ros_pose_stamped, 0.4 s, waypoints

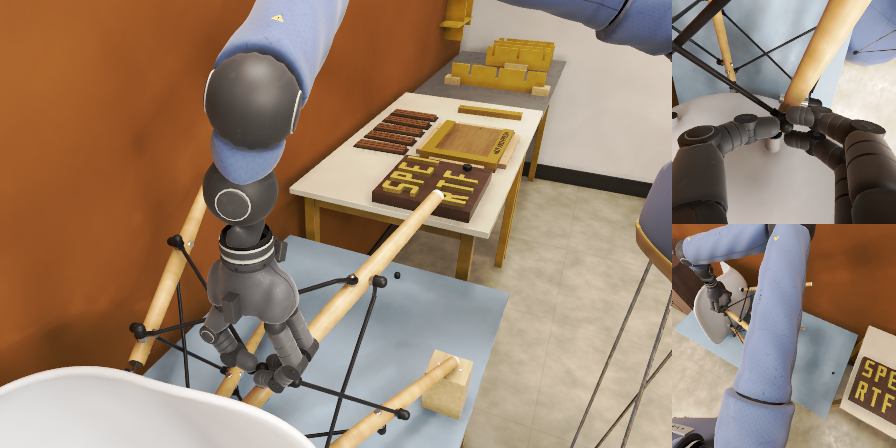R 754 38 376, 0 1 -100, -90 44 1, 4, tips 0 -16 158, 15 11 160, -15 11 160. Base. Camera 686 528 889, -5 -86 -51, -100 6 0
pose: {position: {x: 0.7544, y: 0.0382, z: 0.3759}, orientation: {x: -0.527, y: 0.850, z: 0.004, w: 0.001}}
gripper: {position: 0.0043}
thumb: {thumb_x: 0.0000, thumb_y: -0.0158, thumb_z: 0.1585}
index: {index_x: 0.0152, index_y: 0.0112, index_z: 0.1598}
middle: {middle_x: -0.0152, middle_y: 0.0108, middle_z: 0.1601}
base: {forward: 0.0000, left: 0.0000, turn_left: 0.000}

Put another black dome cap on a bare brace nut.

pose: {position: {x: 0.7549, y: 0.0386, z: 0.3719}, orientation: {x: -0.527, y: 0.850, z: 0.004, w: 0.001}}
gripper: {position: 0.0000}
thumb: {thumb_x: 0.0000, thumb_y: -0.0135, thumb_z: 0.1574}
index: {index_x: 0.0152, index_y: 0.0094, index_z: 0.1591}
middle: {middle_x: -0.0152, middle_y: 0.0088, middle_z: 0.1591}
